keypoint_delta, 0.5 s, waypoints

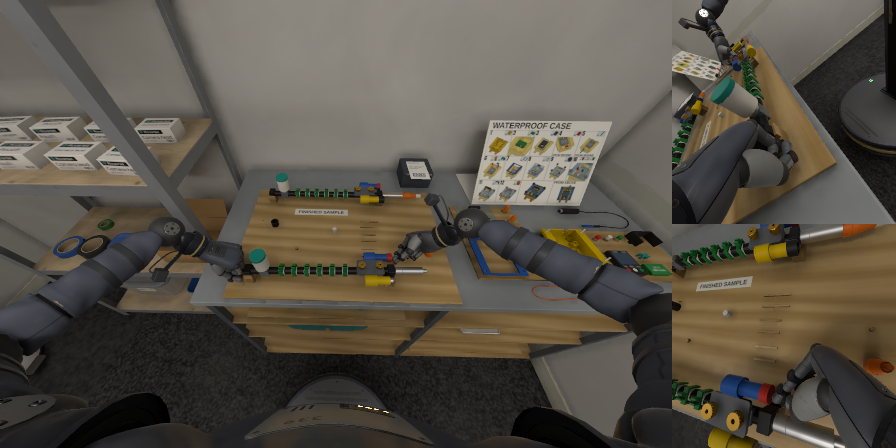R 171 568 345, -72 54 -43, 3 64 77, 0, tips 7 44 120, 19 34 119, 7 44 68, -10 41 60, -21 40 55. L -296 615 313, 1 100 0, -100 1 2, 0, tips 35 -65 102, 21 -42 64, 5 -40 64, -10 -37 59, -22 -37 55. Base. Head 2 50. Camera 631, 0 77 64, 100 0 0

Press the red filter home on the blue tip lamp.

R493509497500500499500500499t502499500i505516507m500500500r500500500l500500500 L508501500496499499496500499t500499500i500501500m500498504r500500500l501500500 B500500500 E501500
